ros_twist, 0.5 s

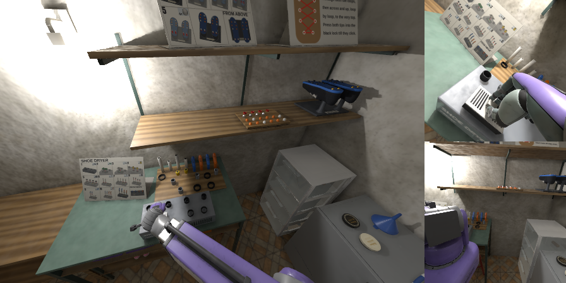R 401 485 126, -1 4 -100, 94 34 1, 8, tips 16 35 122, 23 59 122, 7 58 122, -8 28 64, -17 31 56. Base. Camera 41 174 922, 80 2 -60, 3 -100 0

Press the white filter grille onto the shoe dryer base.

twist: {linear: {x: 0.000, y: 0.000, z: 0.026}, angular: {x: 0.00, y: 0.00, z: 0.00}}
gripper: {position: 0.000}
thumb: {thumb_x: 0.000, thumb_y: 0.000, thumb_z: 0.000}
index: {index_x: 0.000, index_y: 0.000, index_z: 0.000}
middle: {middle_x: -0.001, middle_y: -0.003, middle_z: -0.002}
ring: {ring_x: 0.000, ring_y: 0.000, ring_z: 0.000}
little: {little_x: 0.000, little_y: 0.000, little_z: 0.000}
cmd_vel: {linear: {x: 0.000, y: 0.000}, angular: {z: 0.000}}
